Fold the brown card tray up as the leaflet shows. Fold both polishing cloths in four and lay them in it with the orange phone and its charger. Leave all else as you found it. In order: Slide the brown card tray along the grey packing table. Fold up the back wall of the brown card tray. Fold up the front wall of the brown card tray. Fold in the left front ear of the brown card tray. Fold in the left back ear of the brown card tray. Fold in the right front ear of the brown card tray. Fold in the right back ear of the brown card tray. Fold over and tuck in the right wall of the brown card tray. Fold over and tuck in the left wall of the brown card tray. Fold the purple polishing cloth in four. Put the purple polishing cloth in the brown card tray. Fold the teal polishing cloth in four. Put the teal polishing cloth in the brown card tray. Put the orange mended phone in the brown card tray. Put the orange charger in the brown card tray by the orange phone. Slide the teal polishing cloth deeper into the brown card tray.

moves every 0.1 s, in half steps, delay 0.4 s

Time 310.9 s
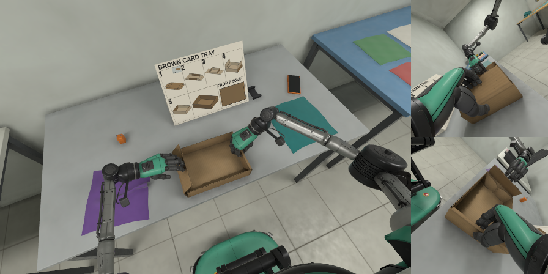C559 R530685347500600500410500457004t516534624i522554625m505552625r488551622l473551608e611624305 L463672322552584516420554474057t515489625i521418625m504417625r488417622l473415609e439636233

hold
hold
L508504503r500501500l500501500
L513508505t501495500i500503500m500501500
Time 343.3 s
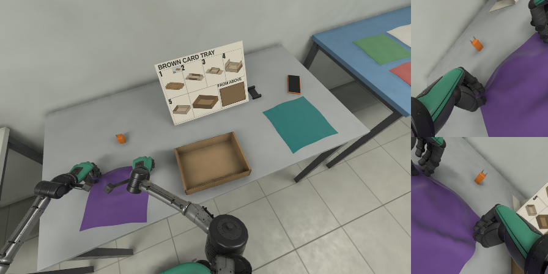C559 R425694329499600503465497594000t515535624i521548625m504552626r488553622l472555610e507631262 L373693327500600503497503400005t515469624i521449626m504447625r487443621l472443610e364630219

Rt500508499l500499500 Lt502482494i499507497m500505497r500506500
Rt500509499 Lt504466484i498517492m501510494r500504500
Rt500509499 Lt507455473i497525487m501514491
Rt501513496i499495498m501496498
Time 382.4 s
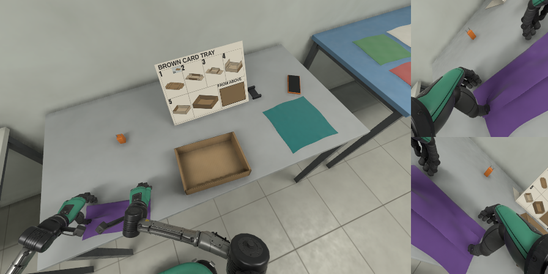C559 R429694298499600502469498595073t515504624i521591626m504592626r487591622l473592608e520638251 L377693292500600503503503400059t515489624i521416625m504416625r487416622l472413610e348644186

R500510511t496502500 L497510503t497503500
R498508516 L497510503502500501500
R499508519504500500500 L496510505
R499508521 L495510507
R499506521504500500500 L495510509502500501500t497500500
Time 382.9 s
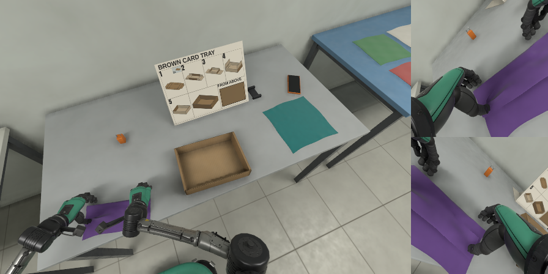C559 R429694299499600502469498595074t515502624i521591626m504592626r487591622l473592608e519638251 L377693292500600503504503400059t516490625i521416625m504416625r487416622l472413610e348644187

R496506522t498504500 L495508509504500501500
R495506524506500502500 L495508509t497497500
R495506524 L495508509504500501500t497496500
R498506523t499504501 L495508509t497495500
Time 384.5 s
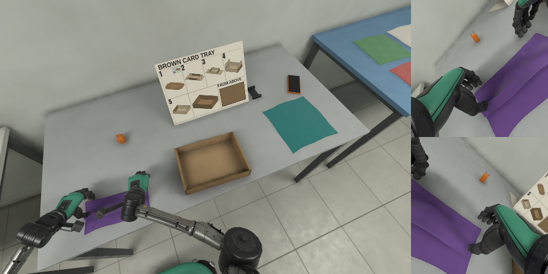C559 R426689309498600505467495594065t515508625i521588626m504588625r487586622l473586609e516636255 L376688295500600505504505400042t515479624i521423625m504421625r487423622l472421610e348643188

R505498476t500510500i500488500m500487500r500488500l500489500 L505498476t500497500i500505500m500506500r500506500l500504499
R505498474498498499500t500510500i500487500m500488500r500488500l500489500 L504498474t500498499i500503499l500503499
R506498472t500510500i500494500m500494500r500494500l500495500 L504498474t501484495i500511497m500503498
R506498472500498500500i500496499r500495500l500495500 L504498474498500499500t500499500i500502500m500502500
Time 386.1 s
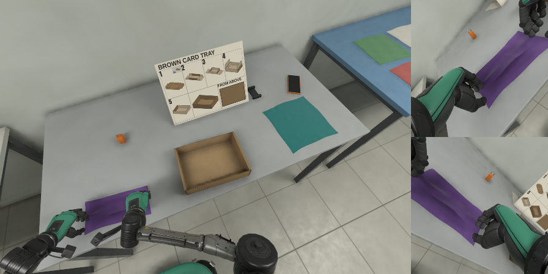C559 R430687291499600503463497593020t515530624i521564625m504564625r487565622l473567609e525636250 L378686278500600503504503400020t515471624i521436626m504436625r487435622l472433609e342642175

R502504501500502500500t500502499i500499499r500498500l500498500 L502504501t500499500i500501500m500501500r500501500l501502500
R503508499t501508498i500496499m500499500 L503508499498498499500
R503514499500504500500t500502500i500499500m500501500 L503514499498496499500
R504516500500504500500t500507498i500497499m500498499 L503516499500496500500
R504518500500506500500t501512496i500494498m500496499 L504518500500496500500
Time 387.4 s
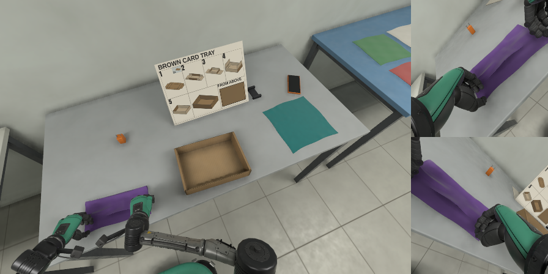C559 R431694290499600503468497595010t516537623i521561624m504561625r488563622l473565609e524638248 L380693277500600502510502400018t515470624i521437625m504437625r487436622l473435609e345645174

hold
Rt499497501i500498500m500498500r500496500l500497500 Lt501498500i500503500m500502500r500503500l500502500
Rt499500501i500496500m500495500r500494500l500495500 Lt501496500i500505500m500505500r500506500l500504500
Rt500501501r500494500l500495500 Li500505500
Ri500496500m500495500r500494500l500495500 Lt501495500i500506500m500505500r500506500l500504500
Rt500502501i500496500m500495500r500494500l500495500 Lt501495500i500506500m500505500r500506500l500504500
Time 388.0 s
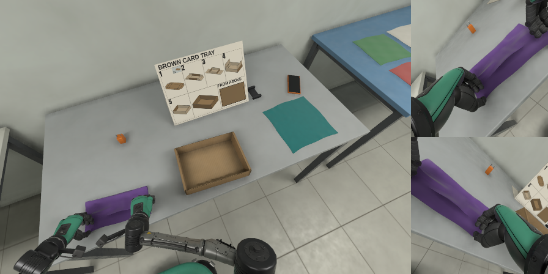C559 R431694290499600503469497595012t515535623i521562625m504561625r488563622l473565609e524638249 L380694277500600502511502401018t514469624i521437625m504437625r487436622l473435609e345645174

Rt500502501i500496500m500495500r500494500l500495500 Lt500495500i500506500m500505500r500506500
Rt500503500i500495500m500495500r500494499l500495500 Lt500494500i500506500m500505500r500506500l500504500
Rt500505500i500495500m500495500r500495499l500495500 Lt500494500i500507499m500505500r500506500l500504500
Rt500505500i500495500m500495500l500494500 Lt500493499i500507498m500505500r500505499l500504500
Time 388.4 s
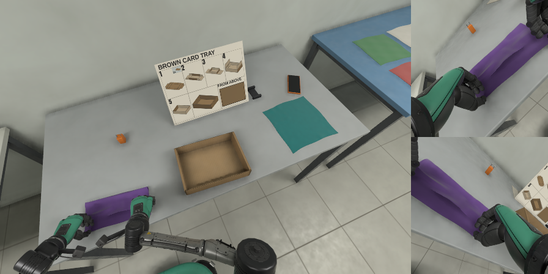C559 R432694290499600503469497595005t515537624i521558625m504556625r487555622l472559609e524638248 L380693276500600502511502401009t515467625i521443626m504443625r487443622l473439609e345645174

Rt500504500i500495499m500495499 Lt500491499m500505500l500504500
Rt500505500i500494499 Lt500491499l500504500
Ri500497499m500499499 Lm500501500l500504500
Rt502519492i498489495m500495497 Lt501487496i499504499m501504498l500504500
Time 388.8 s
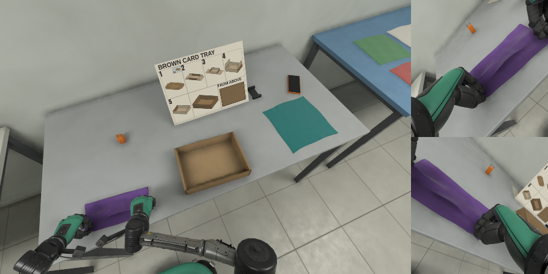C559 R432694290499600503469497595000t515541625i521553626m504550626r487548621l472552610e524638248 L380693276500600502511502401000t515463625i521451625m504449626r487452622l472445609e345645174

Rt504535482i497480491m501490495 Lt503471486i498513494m501509495
Rt506547472i496473486m501486493 Lt505458475i497522489m502513493
Lt506454471i497523487m502515492
Rt507543474
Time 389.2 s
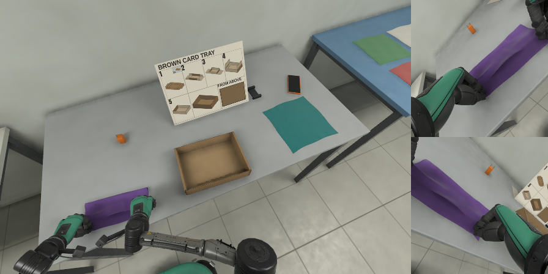C559 R432694290498600503469497595000t515542626i522551626m504548626r487547621l472549609e524638249 L380693277500600502511502401000t515461626i522451625m504450626r487453621l472449609e345645175

Lt507456473
hold
hold
hold
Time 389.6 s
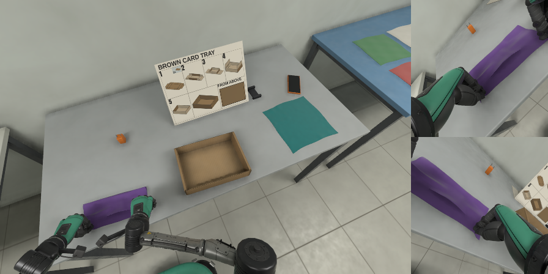C559 R432694290499600503469497595000t514547624i522549625m505546625r487547621l472549609e524638249 L380694277500600502511502401000t514457624i521452625m502452625r487453621l472451609e345645175

Lt507459474m503513493
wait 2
R502500501 L498500499
R501494503 L497494501
R500484504 L499486504
R499476504m501488492 L499478504
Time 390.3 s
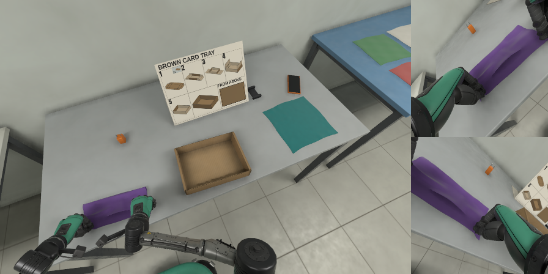C559 R432694290499600503469497595000t514547624i522549625m505546625r487547621l472549609e524638249 L380693277500600502511502401000t515456624i522450625m503451625r487453621l472451609e345645174

R499472504 L499472504
R499472504 L499472504
R499472504m502488493 L498472506
R499474504t502495500i499502500m501504500r500504500l500504500 L498476506
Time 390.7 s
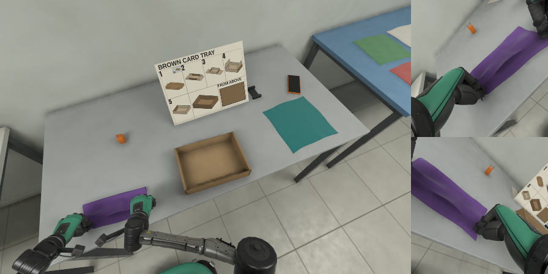C559 R432691291499600503469497595000t514547624i522549625m504547625r487547621l472549609e524638249 L380691277500600502511502401000t515454624i522449626m504452625r487453621l472451609e345645175

R499478504t502495501 L499478504
R499482504 L501482503
R499490502t502514494i499489496m500498499 L500488500
R500496500t502515493 L500496500
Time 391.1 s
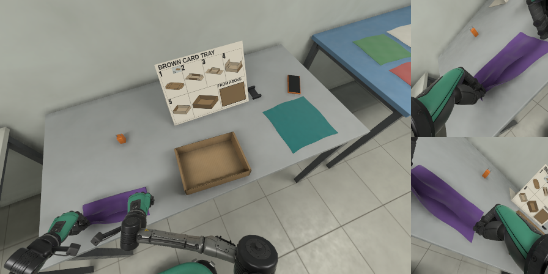C559 R431686291499600503469497595000t514548624i522550626m504547625r487548621l472550609e524636250 L379686278500600502511502401000t515454624i522449626m504452625r487453621l472451609e344644176

Rt501506497i499493498m499500500
Rt500497500i499498499m500502501
Rm500502501
hold
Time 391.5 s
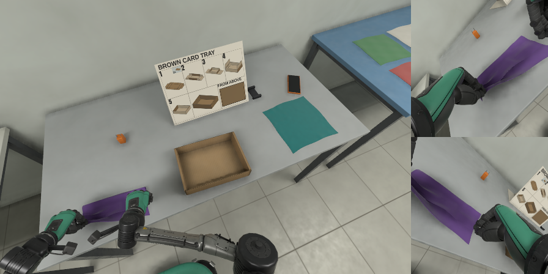C559 R431683292499600503469497595000t515548623i523552626m504549625r487551621l472553609e524636251 L379683278500600502511502401000t515454624i522449626m504452625r487453621l472451609e344643177

Rt500501499i499497499
Rt500501499
hold
hold
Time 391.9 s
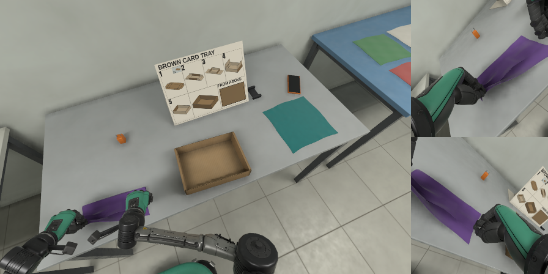C559 R431683292499600503469497595000t514545622i522552626m504549625r487551621l472553609e524636251 L379683278500600502511502401000t515454624i522449626m504452625r487453621l472451609e344643177

R501504498t500499500i500499500m499503501r500501501l500501500
R499508497t499492501i501506501m499509501r500507501l499507500
R500510496t499484501i500512500m499511500r500512500l500511500
R500510496t500483501i501516501m500514500r500509499l500512500
R500512496500502500500i499510499r500509500
R500514496t501495500l501505500
R500514496i499500499m501501500
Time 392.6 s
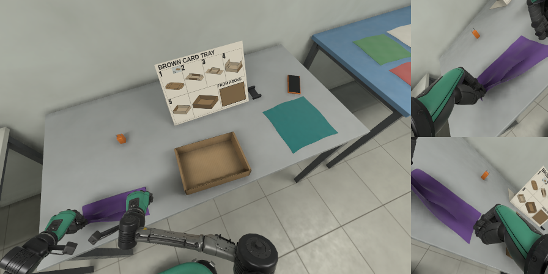C559 R431685292499600503469497595000t514541623i523555626m503555626r487555622l472557609e524636250 L379683278500600502511502401000t515454624i522449626m504452625r487453621l472451609e344643177

R500514496
R500514496t500501501i500499500
R500512496
R499510497500502500500t501501501i499499500
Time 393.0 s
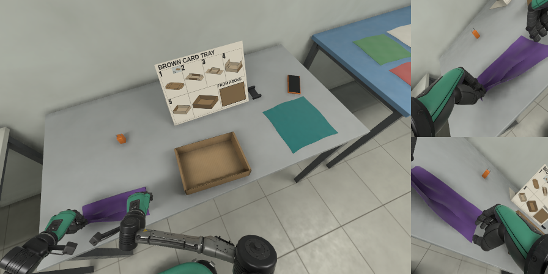C559 R431687291499600503470497595025t514527623i522567626m503566626r487565622l472567609e524637250 L379683278500600502511502401000t515454624i522449626m504452625r487453621l472451609e344643177

R499508497
R499510497
R500510500
R500512500
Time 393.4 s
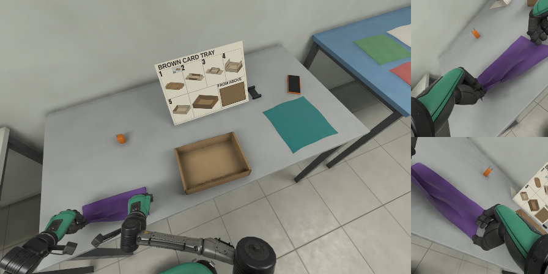C559 R431690290499600503470497595024t514528624i522566626m504566626r487566622l473568609e523638249 L379683278500600502511502401000t515454624i522449626m504452625r487453621l472451609e344643177

R500514500
R500514500e499498502
R500512500
hold
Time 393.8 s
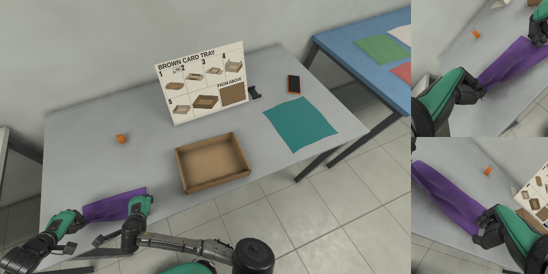C559 R431692290499600503471497596023t515528625i521566626m504566626r487566622l473568609e523639248 L379683278500600502511502401000t515454624i522449626m504452625r487453621l472451609e344643177

Rt500501500
R502508501
hold
Rt501503500i500496500m500497500r500497500l500497500
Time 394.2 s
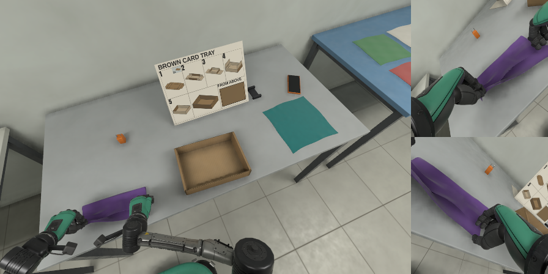C559 R431694290499600503471497596023t515528624i521566626m504566626r487566622l473568609e523639249 L379683278500600502511502401000t515454624i522449626m504452625r487453621l472451609e344643177

Rt501505500i500494500m500494500r500494500l500495500
Ri500494500l500495500
Rt501506500i500494500m500494500r500494500l500495500
Rt501507500i500494500m500494500r500494500l500495500
Ri500493500m500494500r500494500l500495500
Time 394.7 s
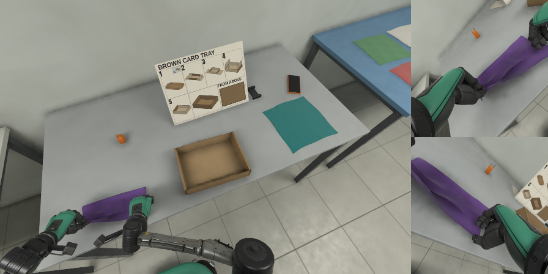C559 R431694289499600502471497596018t514529625i521562626m504562626r487562622l473564609e523639249 L379683278500600502511502401000t515454624i522449626m504452625r487453621l472451609e344643177

Rt501509499i500493499m500494499r500494500l500494500
Rt501510499i500493499m500494500r500494500l500494500
Rt501510499i500494499m500494500r500494500l500494500
Rt500509499i500495499m500495500r500495499l500494500
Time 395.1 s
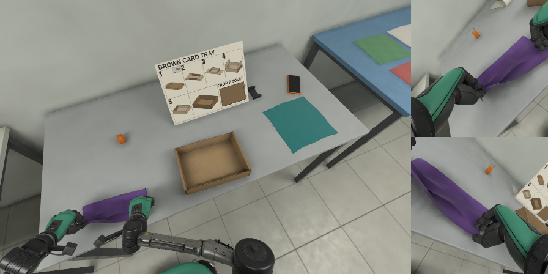C559 R431694289499600502470497596010t514530626i521555626m504556626r487556622l473559609e523639249 L379683278500600502511502401000t515454624i522449626m504452625r487453621l472451609e344643177

Rt500511499m500496500
Rt501512498
Rt502514495i499495498m501497498r500499500
Rt504530487i498487494m501492495
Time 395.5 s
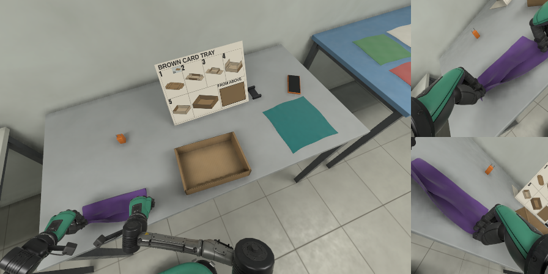C559 R431694289499600502471497596000t514535626i521550625m504549626r487549622l472552610e523639249 L379683278500600502511502401000t515454624i522449626m504452625r487453621l472451609e344643177

Rt506543476i497479489m502488493
Rt508545472i497477487m502488493
Rm502490494
Rt508539475
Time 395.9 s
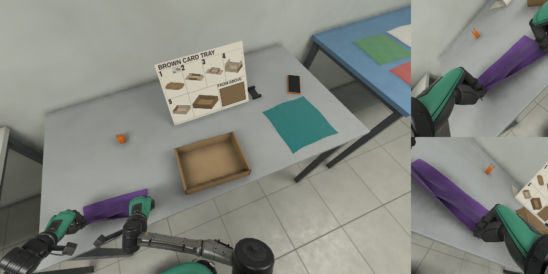C559 R431694289499600502471497596000t514540625i521547624m504546625r487547621l472549610e523639249 L379683278500600502511502401000t515454624i522449626m504452625r487453621l472451609e344643177

hold
hold
hold
hold
hold
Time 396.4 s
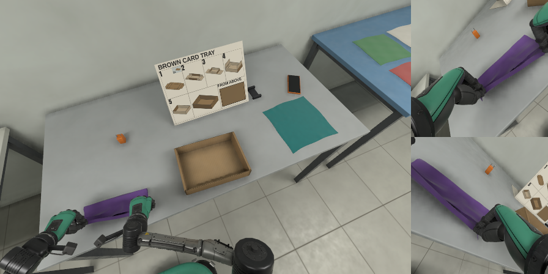C559 R431694290499600503471497596000t513548623i521547624m504545624r487547621l472549610e523639248 L379683278500600502511502401000t515454624i522449626m504452625r487453621l472451609e344643177

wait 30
R502504501
R501494503 L499496502502500501500
R501482503500498500500 L499494502
R500474504502498501500t508537476 L499492502502502501500
R500470504502498501500 L499492502
R500470504502498501500 L497492501503502499500
R499470504 L497492501503502499500
R499472504500498500500t502495502i500503501m500504501r500504500l500504500 L497492501
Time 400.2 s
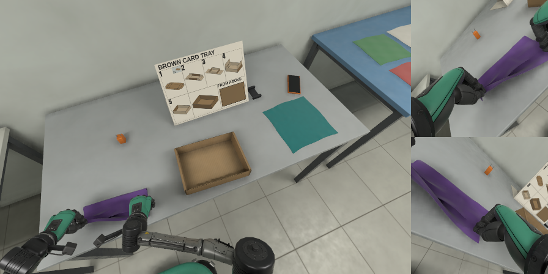C559 R431691290499600503470496595000t513548623i521547624m504546624r487547621l472549610e524638249 L379682279499600503510503401000t515454624i522449626m504452625r487453621l472451609e343643177

R499472504500498500500 L499492502502502501500
R500472504502498501500m500504501 L499492502
R500472506502498501500t501500499i499498499 L499490502502502501500
R499474508502498501500t501503498i500496498m500501500 L499484504502502501500
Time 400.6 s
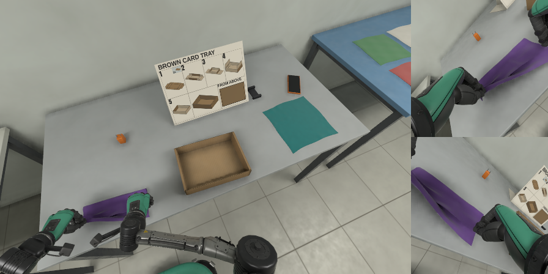C559 R431686291498600504469496595000t513547623i522548625m504546624r487547621l472550610e524637250 L379681279500600504509504400000t515454624i522449626m504452625r487453621l472451609e343642177

R496474509502498501500m499501500 L497480507502504501500
R496476509502498501500i500497499m499502501 L496478509
R498476512502498501500t500499499i500499500 L496478511504502500500
R498478512504498501500m499503501 L498478510
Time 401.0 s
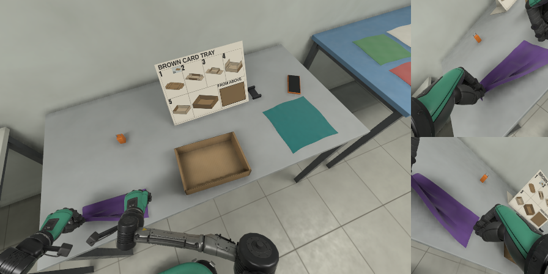C559 R431680292498600505467494594000t514546623i522551626m504548625r487551621l472553610e525635251 L379679280500600505507505400000t515454624i522449626m504452625r487453621l472451609e342642177

R498476512504498501500e500488511 L496478509504502501500
R496476509t500499500 L496478509502502501500e492490510
R496476511502498501500 L496478511503502499500
R496478511502498501500m500501501 L496478511503502499500
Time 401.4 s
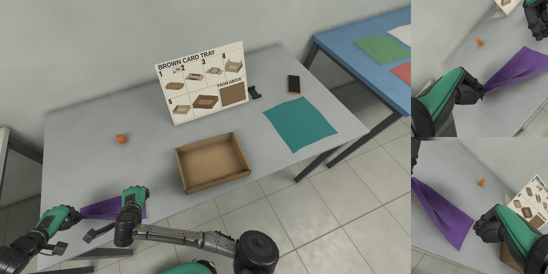C559 R430675295497600507466492594000t514546622i523551626m503549625r487551621l472553610e524634253 L378674282500600508506508400000t515454624i522449626m504452625r487453621l472451609e342641178

R496478509504498501500 L498480510504502501500
R498484506 L500486506
hold
Rm500499500
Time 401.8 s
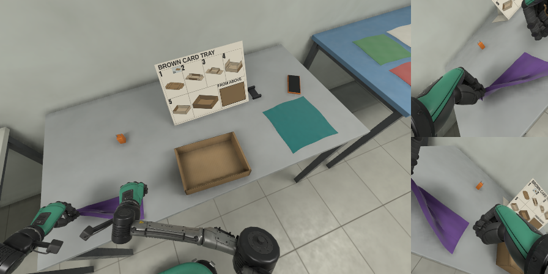C559 R429671297497600509465491593000t513545622i523551626m502551625r487551621l472553610e524632254 L377670284500600509504509401000t515454624i522449626m504452625r487453621l472451609e340639180

hold
Rm501499499
hold
hold
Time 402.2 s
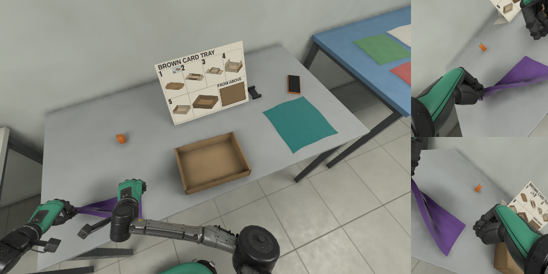C559 R429669298496599510464489593000t513545622i523551626m502551626r487551621l472553610e524631255 L377668285499599510504510401000t515454624i522449626m504452625r487453621l472451609e340639181

hold
hold
hold
hold
hold
hold
hold
Rm500499500
hold
hold
hold
hold
Rt501501500m501498499
hold
hold
hold
hold
hold
hold
hold
hold
hold
Rm500499499
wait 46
Rm500498499
hold
hold
hold
hold
hold
hold
hold
hold
hold
hold
hold
hold
hold
hold
hold
hold
hold
hold
R500506496t500500499i501500500r500501500 L500504496
R498512493498500499500t500494501i501504501m500503500r500505500l500504500 L498512493498500499500
R498518489t500487501i500512501m500509500r500509500l499509500 L497518490
R497520486498500499500t500483501i500514500m500511500r500512500l500509500 L497520490498498499500
R497524484498502499500i499512500m501510500r500510500l499510500 L496524488498498499500
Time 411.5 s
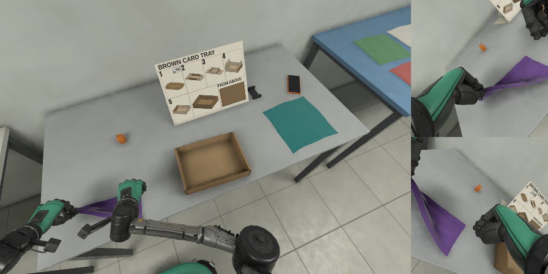C559 R429669298496599510464489593000t513545622i523551626m503551625r487551621l472553610e524632255 L377668285499599510504511401000t515454624i522449626m504452625r487453621l472451609e340639181

R495526485496502499500t501494501i499506500l501506500 L496526488496498499500
R496528483 L497528486
R496526483496502499500i499499500m500501500 L497526486497498501500
R496526482i499499499 L497528486497498501500
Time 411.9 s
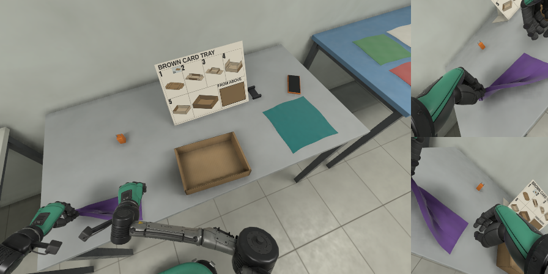C559 R428673295497600509465491593019t513529623i523564626m503561625r487563621l472563610e524633254 L377673283500600509505509401000t515454624i522449626m504452625r487453621l472451609e340640178

R496528482498502499500t500501500 L497528486
R496528482496502499500 L497528486496500499500
R495526485t501501500i499499500 L497526486
R495524485 L495524490496498500500
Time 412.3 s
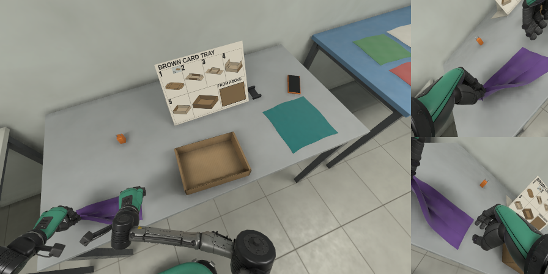C559 R427678292497600506466493594022t514528624i522566626m504564625r487565621l473566610e522636252 L376678280499600507506507400000t515454624i522449626m504452625r487453621l472451609e340640176

R497522486498500499500 L497524490
R498518489 L499520491
R499514491498502499500e496500500 L499516491
R498508493 L498508495
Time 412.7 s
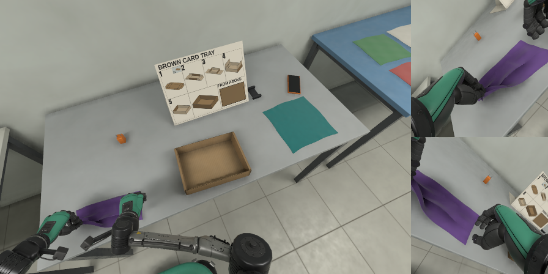C559 R427684289498600504467495594021t514529624i521565626m504564625r487565621l473566610e521638250 L375683277500600505506505400000t515454624i522449626m504452625r487453621l472451609e340641173

R499502497 L499502497498500499500
L500500500
hold
hold
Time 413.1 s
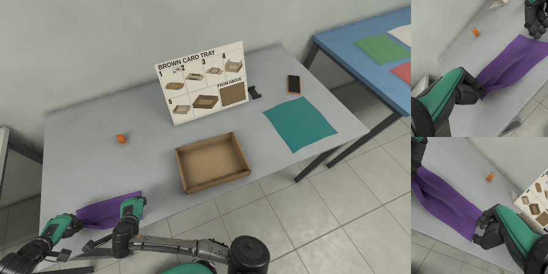C559 R426687286499600503468497595020t515529624i521564626m504564625r487565621l473566610e520639250 L375687276499600504507504400000t515454624i522449626m504452625r487453621l472451609e341641172

hold
hold
hold
hold
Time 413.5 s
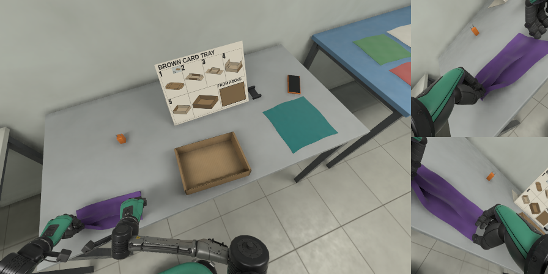C559 R426687286499600503468497595020t515529624i521564626m504564625r487565621l473566610e520639250 L375687276500600503507503400000t515454624i522449626m504452625r487453621l472451609e341641172

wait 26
R498504499
R496510500500502500500
R494514500500506500500
R492514499500506500500
R492514499500506500500
R494512500
R496510500500502500500
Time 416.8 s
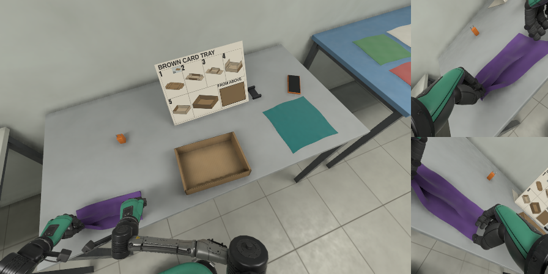C559 R425689286499600503469497595020t515529624i521564626m504564625r487565621l473566610e519640250 L375687276500600503507503400000t515454624i522449626m504452625r487453621l472451609e341641172

R500510500
R502512501
R502512501
R500512500
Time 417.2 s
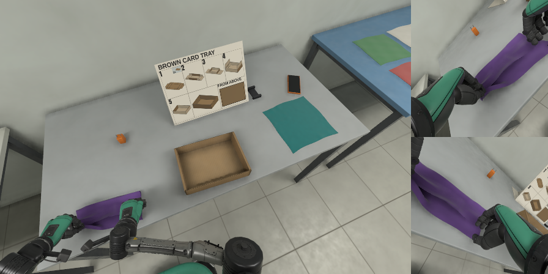C559 R424692286499600503472497596020t515529624i521564626m504564625r487565621l473566610e517641249 L374687276500600503507503400000t515454624i522449626m504452625r487453621l472451609e341641172

R500510500
R501510498i500501500
hold
Rt501501501i501501500m500501500
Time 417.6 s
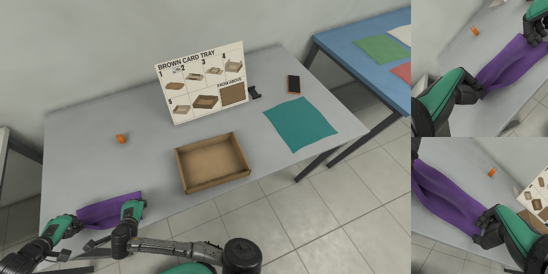C559 R424694286499600503472497596020t515529624i521564625m504564625r487565621l473566610e517642249 L375687276500600503507503400000t515454624i522449626m504452625r487453621l472451609e341641172

hold
Rt501501501i500498500m500497500r500498500l500497500
Rt501505500i500495500m500495500r500495500l500495500
Rt501506500l500494500
Ri500495500m500495500r500495500l500494500
Rt501505500i500495500m500495500r500495500l500494500
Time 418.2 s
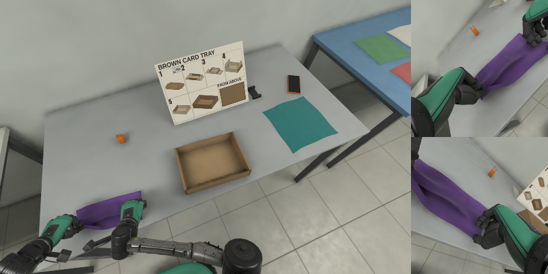C559 R424694286499600503472497596020t514530624i521564625m504564625r487565621l473566610e517642248 L375687275500600503507503400000t515454624i522449626m504452625r487453621l472451609e341641172

Rt501505500i500494500m500495500r500495500l500494500
Rt500505500i500494500m500495500r500495500l500494500
Rt500506500i500493500m500495500r500495500l500494500
Rt500506500i500493499m500495500r500495500l500494499
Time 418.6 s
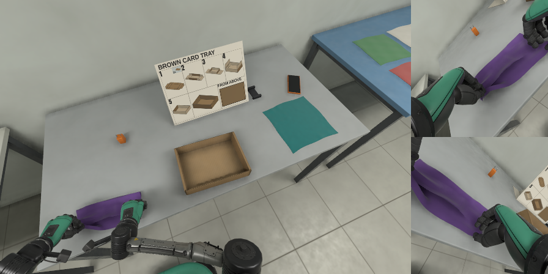C559 R424694286499600503472497596010t515534625i521559626m504558625r487559621l473559610e517642248 L375687275500600503507503400000t515454624i522449626m504452625r487453621l472451609e341641172

Rt500507499i500493498m500494499r500495500
Rt500502499m500494499r500495500
Rt501518493i499490496m501495497
Rt504533483i497483492m501491495
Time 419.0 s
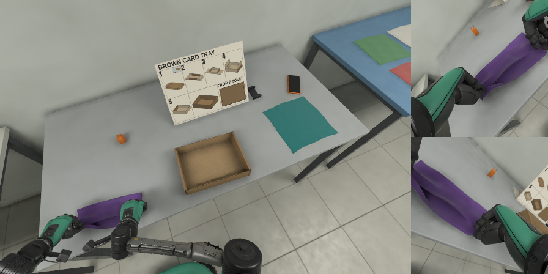C559 R424694287498600503472496596000t515539625i521553626m504553626r487553622l472552610e517642248 L375687275500600503507503400000t515454624i522449626m504452625r487453621l472451609e341641172

Rt506544473i497477488m501489493
hold
Rt508538475
Rt508538475
